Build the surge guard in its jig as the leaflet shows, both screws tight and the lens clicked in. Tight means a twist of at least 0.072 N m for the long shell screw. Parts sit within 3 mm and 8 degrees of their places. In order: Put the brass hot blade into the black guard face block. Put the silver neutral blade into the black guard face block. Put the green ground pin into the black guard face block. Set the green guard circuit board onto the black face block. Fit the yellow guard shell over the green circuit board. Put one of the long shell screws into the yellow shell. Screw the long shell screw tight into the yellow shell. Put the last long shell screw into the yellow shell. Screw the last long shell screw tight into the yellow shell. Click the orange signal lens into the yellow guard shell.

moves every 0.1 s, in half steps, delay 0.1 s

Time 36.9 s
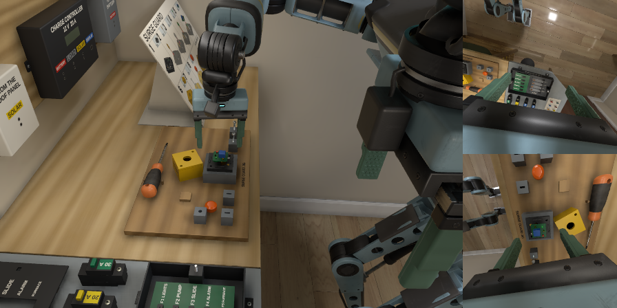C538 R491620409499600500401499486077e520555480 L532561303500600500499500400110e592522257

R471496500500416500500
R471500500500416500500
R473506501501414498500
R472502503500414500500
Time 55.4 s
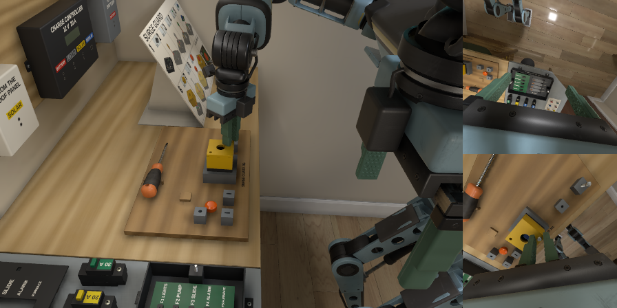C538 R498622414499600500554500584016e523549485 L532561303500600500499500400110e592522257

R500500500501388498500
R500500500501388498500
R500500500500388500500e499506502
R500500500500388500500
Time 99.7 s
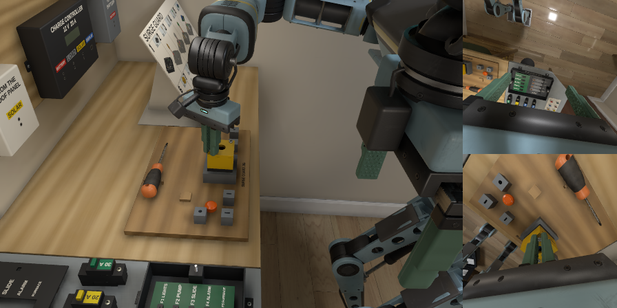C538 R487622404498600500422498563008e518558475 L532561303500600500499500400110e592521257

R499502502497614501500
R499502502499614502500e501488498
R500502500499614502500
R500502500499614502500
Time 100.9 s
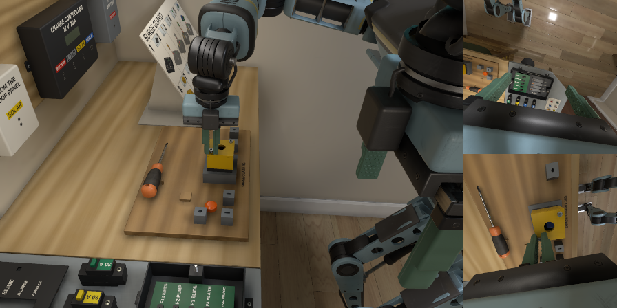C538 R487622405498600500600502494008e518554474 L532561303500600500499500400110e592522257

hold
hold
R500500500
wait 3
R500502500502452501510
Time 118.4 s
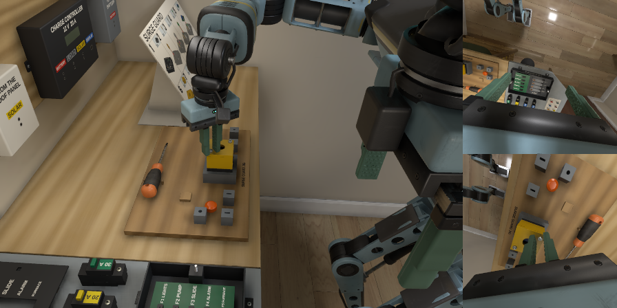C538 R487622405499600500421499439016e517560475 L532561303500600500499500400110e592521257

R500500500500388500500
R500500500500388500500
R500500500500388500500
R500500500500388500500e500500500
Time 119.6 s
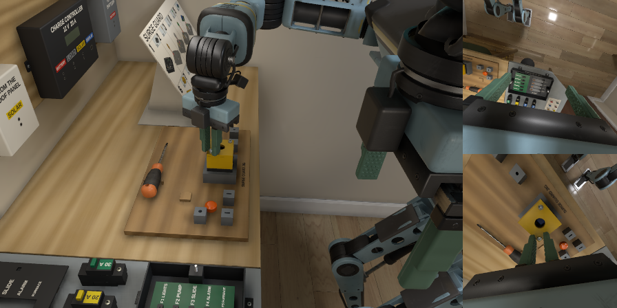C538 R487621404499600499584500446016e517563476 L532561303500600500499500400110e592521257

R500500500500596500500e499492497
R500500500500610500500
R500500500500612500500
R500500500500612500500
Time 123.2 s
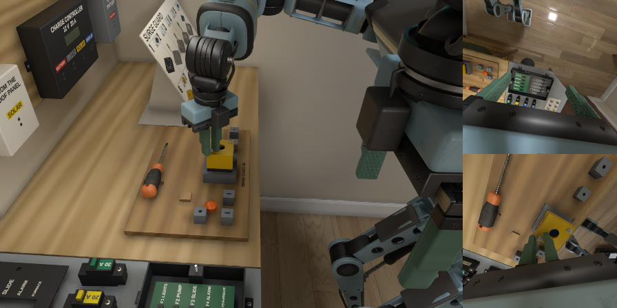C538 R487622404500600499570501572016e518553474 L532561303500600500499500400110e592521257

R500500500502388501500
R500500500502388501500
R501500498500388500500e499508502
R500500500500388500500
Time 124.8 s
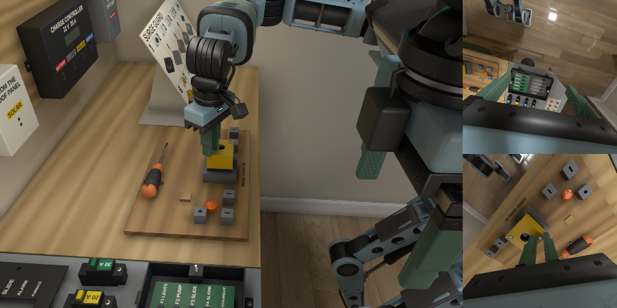C538 R487622404499600500453500412016e517561475 L532561303500600500499500400110e592521257

R500500500500388500500
R500500500500388500500e500500500
R500500500501388498500
R500500500500388500500
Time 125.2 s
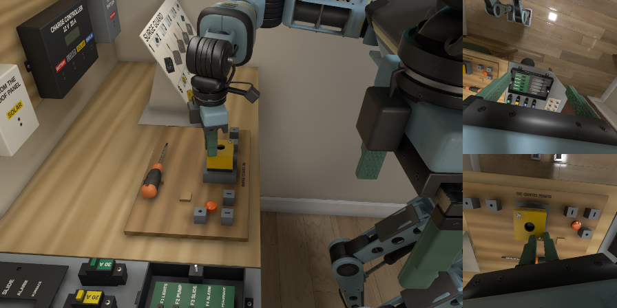C538 R487622404500600500536500407016e517562475 L532561303500600500499500400110e592521257

R500502500500394500500
R500500500502432501500
R500500500500474500500
hold
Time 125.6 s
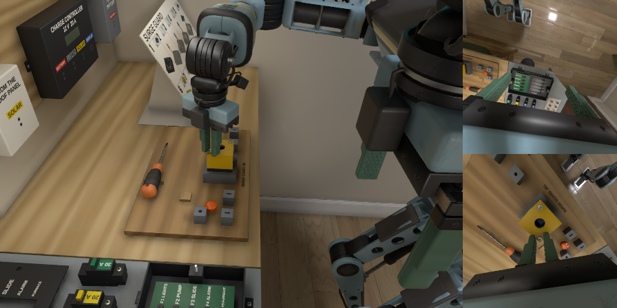C538 R487622404500600500584500446016e517563475 L532561303500600500499500400110e592521257

hold
R500498500500548500484e499492497
R500498500502596501500
R500500500500610500500
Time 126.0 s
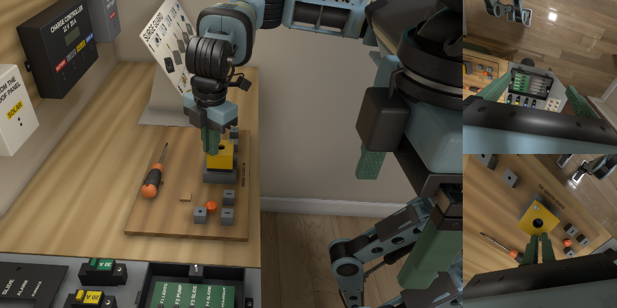C538 R487622404500600500568500427008e517563475 L532561303500600500499500400110e592522257

R500500500500612500500
R500500500500612500500e501488498
R500500500500612500500
R500500500500612500500
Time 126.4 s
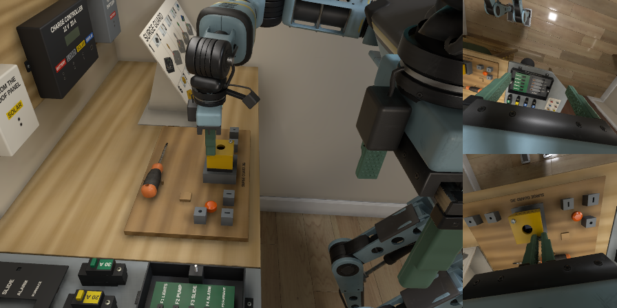C538 R487622404500600500490500401008e517561475 L532561303500600500499500400110e592521257

R500500500500612500500
R500500500500612500500
R500500500500612500500
R500500500500612500500e501486498
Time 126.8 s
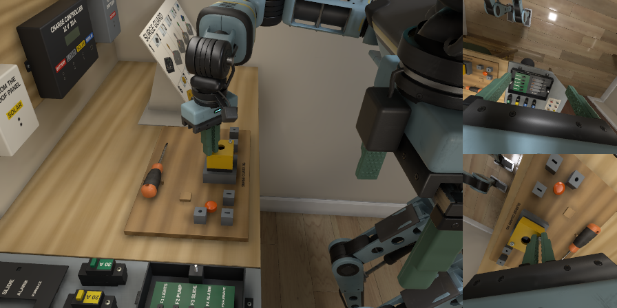C538 R487622404500600500418500443008e517561475 L532561303500600500499500400110e592521257

R500500500500612500500
R500500500500612500500
R500500500500612500500
R500500500500612500500
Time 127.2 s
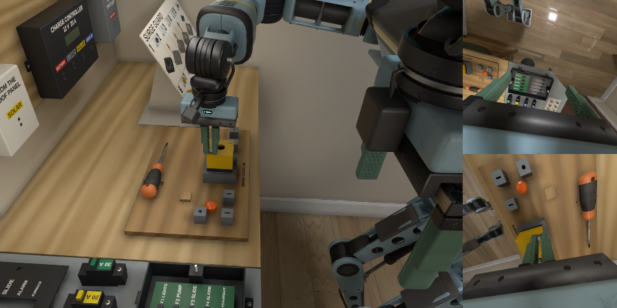C538 R487622404500600500403500524008e518559475 L532561303500600500499500400110e592521257

R500498500500612500500
R500498500500612500500e501486498
R500500500500612500500
R500498500500612500500
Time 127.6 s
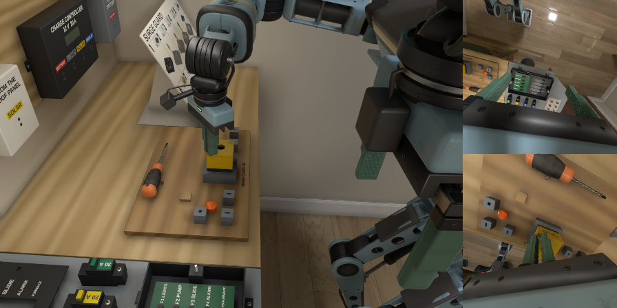C538 R487622404500600499455500589008e518557475 L532561303500600500499500400110e592521257

R500498500500612500500
R500500500500612500500
R500500500500612500500e500488496
R500498500500612500500
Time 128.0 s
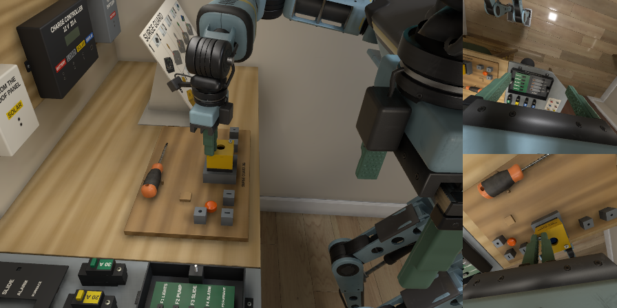C538 R487622404500600499537501593008e518556475 L532561303500600500499500400110e592521257

R500498500500614500500
R500498500500616500500
R500500500500618500500e502480495
R500500500500612500500
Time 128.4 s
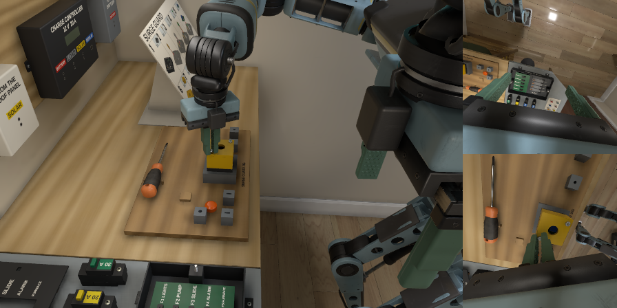C538 R487622405499600500595501530008e518554474 L532561303500600500499500400110e592522257

R500498500500572500500
R500500500501526498500
hold
R500500500500500500500
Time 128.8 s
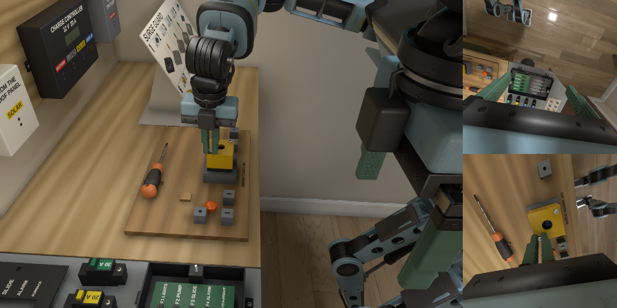C538 R487622404500600500599500487008e518551473 L532561303500600500499500400110e592521257

hold
hold
hold
R500498500500452500510
R500498500500402500508
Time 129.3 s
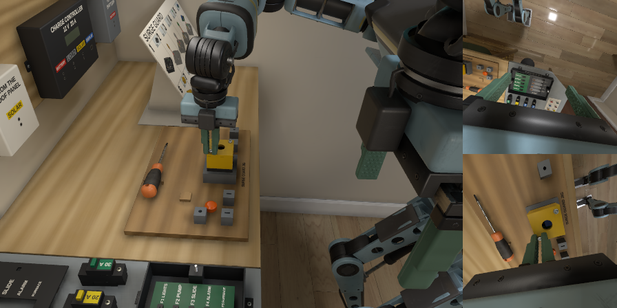C538 R487622404500600500599500487008e518551473 L532561303500600500499500400110e592521257

R502500501500386500500
R502500501500386500500
R500500500500384500500
R500500500502384501500e498508499
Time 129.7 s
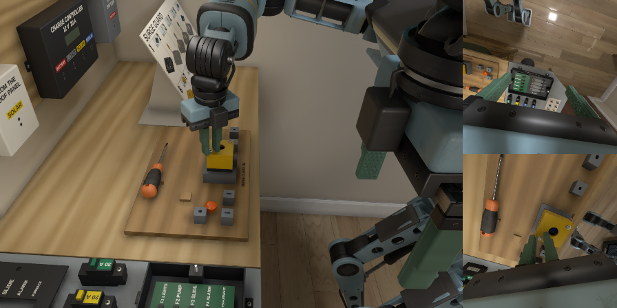C538 R487621405500600499578501562016e518554474 L532561303500600500499500400110e592521257

R500500500502386501500
R501500498500384500500
R500500500500384500500e500502500
R500500500500386500500
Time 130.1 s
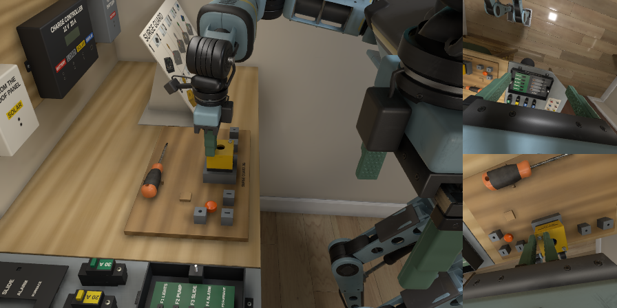C538 R487621404499600500501500600016e518556475 L532561303500600500499500400110e592522257

R500500500500386500500
R500502500501386498500
R500500500500384500500
R500500500500384500500
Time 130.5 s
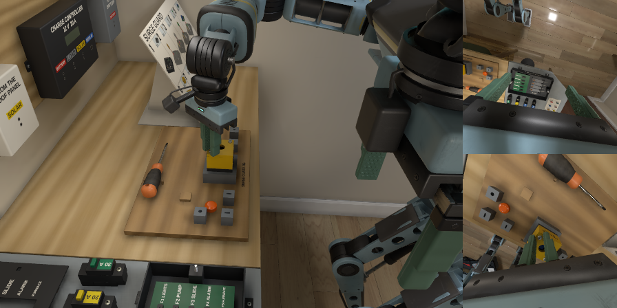C538 R487621404500600500424500565016e518558475 L532561303500600500499500400110e592521257

R500500500500384500500
R500500500500384500500e499504502
R500500500500386500500
R500498500500386500500
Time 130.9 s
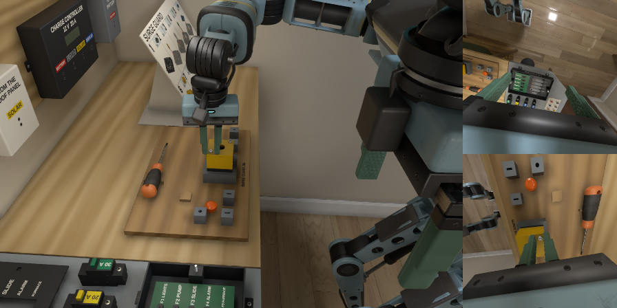C538 R487622404499600500402499483016e517560475 L532561303500600500499500400110e592522257

R498498499500386500500e500502500
R500502500501384498500
R500500500500384500500
R500500500500386500500
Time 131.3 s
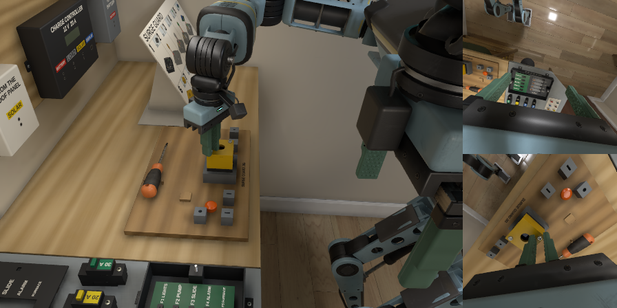C538 R487621404500600500451500413016e517561475 L532561303500600500499500400110e592522257

R500500500500384500500e499502497
R500500500500392500500
R500500500500434500500
hold
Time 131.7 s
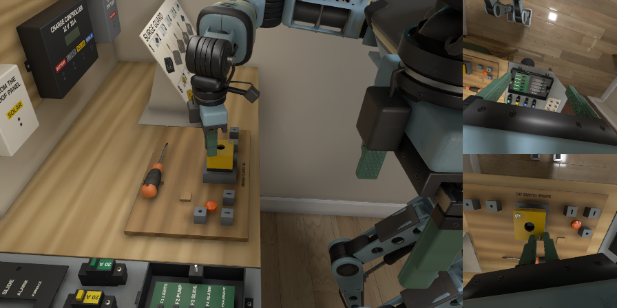C538 R487621404500600499533500406016e517562475 L532561303500600500499500400110e592522257

hold
R500500500500500500500
hold
R500500500500508500484
R500500500500548500500
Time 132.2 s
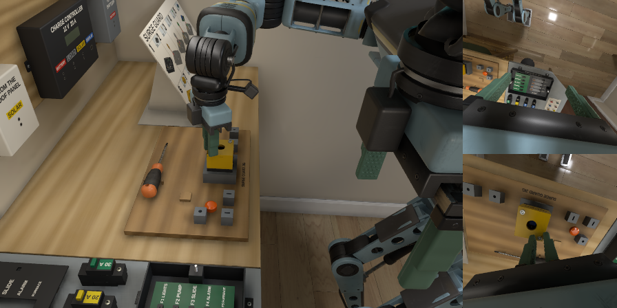C538 R487621404500600500542500409016e517562475 L532561303500600500499500400110e592522257

R500500500500592500500
R500500500500612500500e501488498
R500500500500614500500
R500500500500616500500
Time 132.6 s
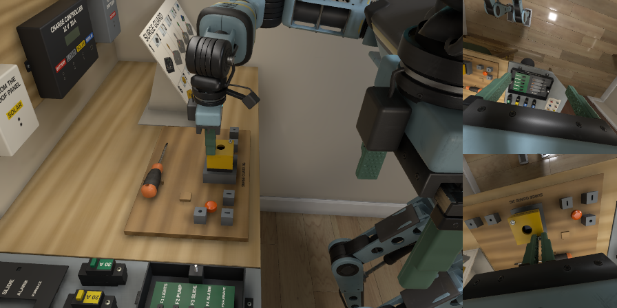C538 R487621404500600500486500401008e517561475 L532561303500600500499500400110e592521257

R500500500500616500500
R500500500500614500500
R500500500500614500500e501488498
R500500500500616500500
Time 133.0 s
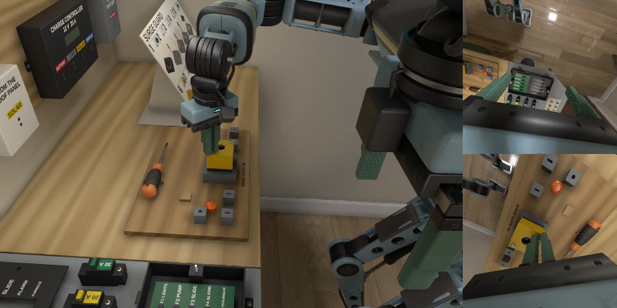C538 R487622404500600500415500448008e517561475 L532561303500600500499500400110e592521257

R500500500500616500500
R500500500500616500500
R500500500500614500500
R500500500500614500500e501486498
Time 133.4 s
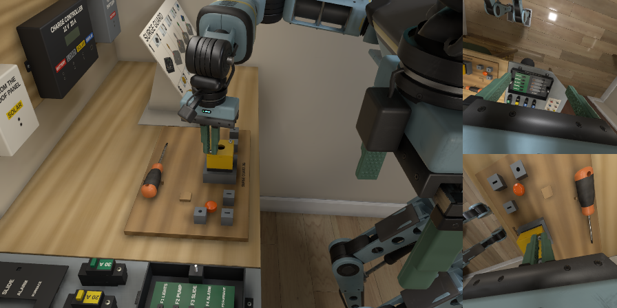C538 R487622404500600500406500533007e518559475 L532561303500600500499500400110e592521257

R500500500500616500500
R500500500500616500500
R500500500500616500500
R500500500500614500500
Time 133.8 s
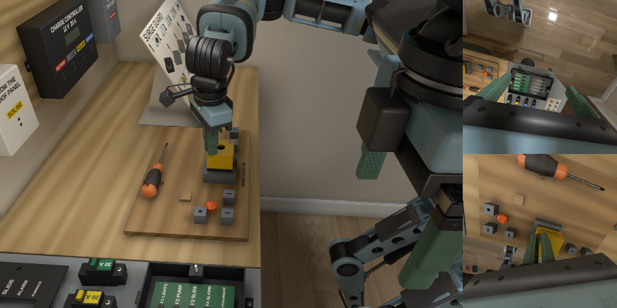C538 R487622404500600500465500594007e518557475 L532561303500600500499500400110e592521257

R500500500500614500500
R500500500500614500500e502482496
R500500500500616500500
R500500500500616500500
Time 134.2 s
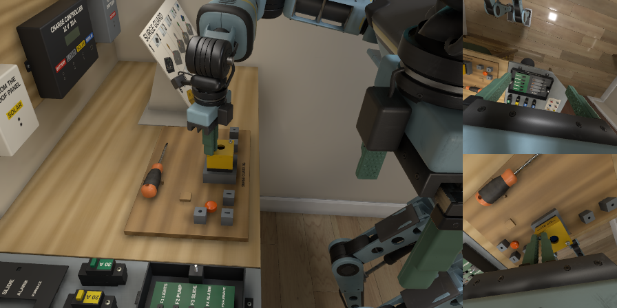C538 R487622404500600499550501587007e518555474 L532561303500600500499500400110e592521257

R500500500500616500500
R500500500500616500500
R500500500500606500500
R500500500500566500500
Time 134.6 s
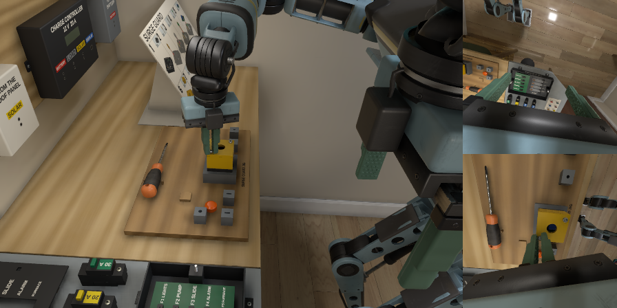C538 R487622404499600500599501516007e518552474 L532561303500600500499500400110e592521257

hold
hold
R500500500500500500500
R500500500500492500510
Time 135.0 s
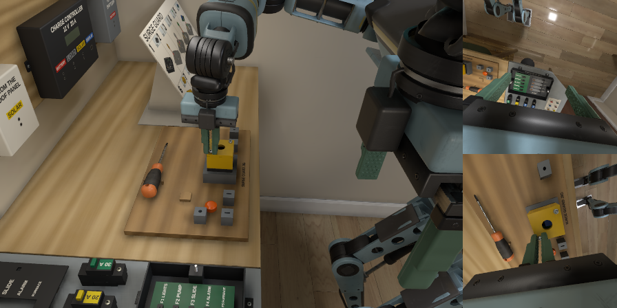C538 R487622404499600500599500487007e518552474 L532561303500600500499500400110e592521257

R500500500500452500508e501496498
R500500500500408500500
R500500500500388500500
R500500500500386500500
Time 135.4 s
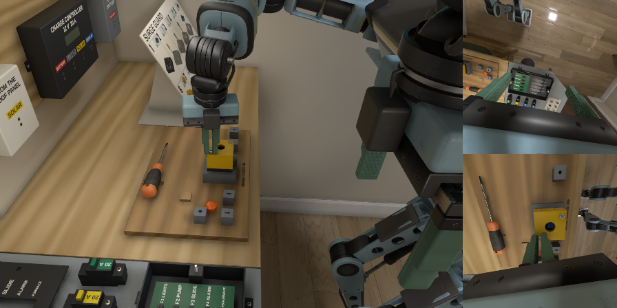C538 R487622404499600500597501523007e518552474 L532561303500600500499500400110e592521257

R500500500500386500500
R500500500500386500500
R500500500500386500500
R500500500500394500500
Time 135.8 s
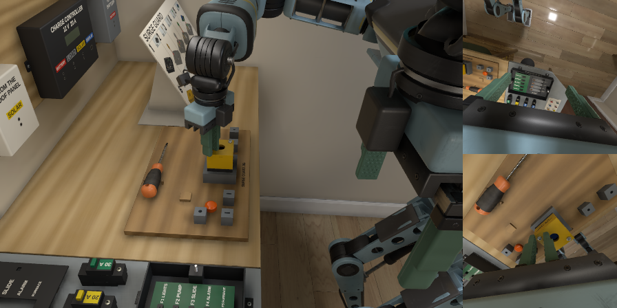C538 R487622404500600500545501589015e518555475 L532561303500600500499500400110e592521257

R500500500500434500500
R500500500500476500500
hold
hold
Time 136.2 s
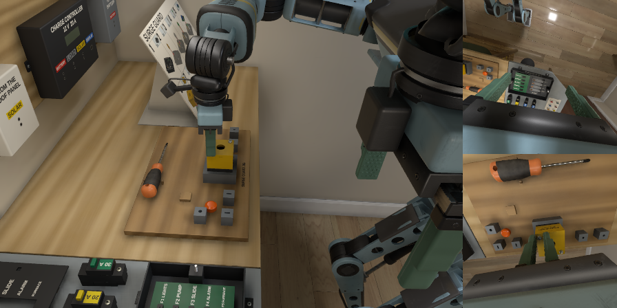C538 R487622405500600500495500600015e518557475 L532561303500600500499500400110e592521257

R500500500500548500484e500490496
R500500500500594500500
R500500500500610500500
R500502500500610500500
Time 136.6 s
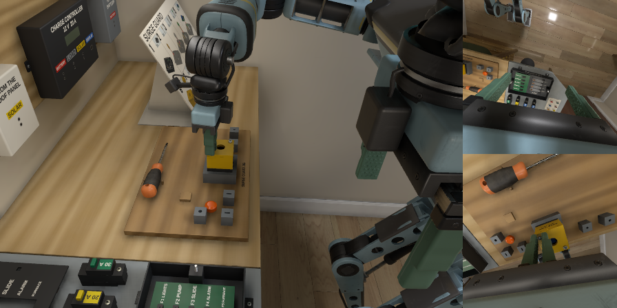C538 R487622404500600500529500596008e518556475 L532561303500600500499500400110e592521257

R500502500500610500500e500484496
R500500500500612500500
R500500500502612501500
R500500500500602500500
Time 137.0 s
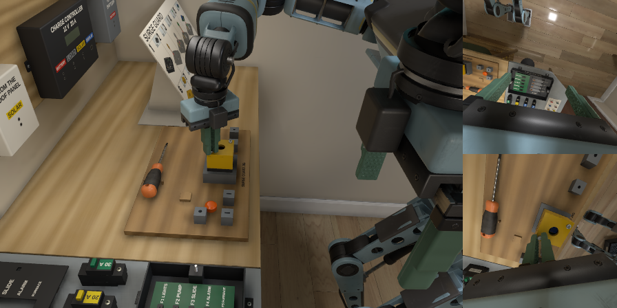C538 R487622404500600499591500541007e518553474 L532561303500600500499500400110e592522257

R500500500500564500500
hold
R500500500500504500500
hold
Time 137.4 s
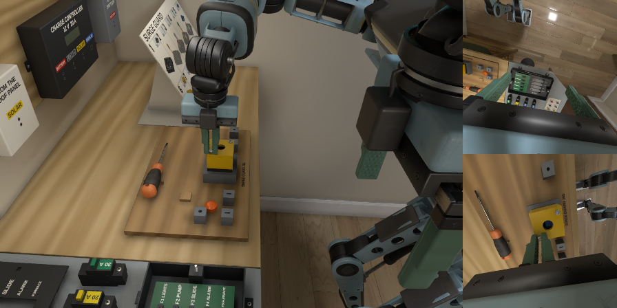C538 R487622404500600500600500493007e518552473 L532561303500600500499500400110e592522257

hold
R500500500500450500510
R500500500500402500509
R500502500500386500500e499508502
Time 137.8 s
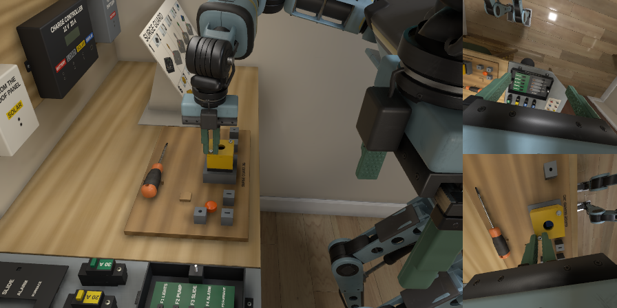C538 R487622404500600500600500508017e518552474 L532561303500600500499500400110e592522257

R500500500500386500500
R500500500500386500500
R500500500500386500500
R500500500500386500500
